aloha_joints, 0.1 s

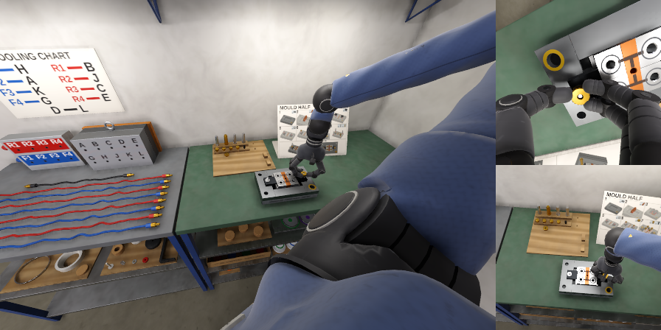R joints 23 122 -46 134 -57 9 88, 338 -644 66, 0 0 -100, 87 50 0, 14, tips 0 -19 158, 15 15 158, -15 18 159. Torso joints 663. Base. Head -44 40. Camera 112 -67 608, 55 -52 -65, -69 -72 0
[0.409, 2.135, -0.809, 2.338, -0.987, 0.151, 1.528, 0.09, 0.000, -0.019, 0.158, 0.015, 0.015, 0.158, -0.015, 0.018, 0.159, 0.663, 0.000, 0.000, 0.000, -0.761, 0.699]

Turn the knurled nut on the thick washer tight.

[0.423, 2.128, -0.812, 2.334, -0.999, 0.153, 1.821, 0.00, 0.000, -0.005, 0.149, 0.015, 0.006, 0.154, -0.015, 0.005, 0.153, 0.663, 0.000, 0.000, 0.000, -0.760, 0.699]
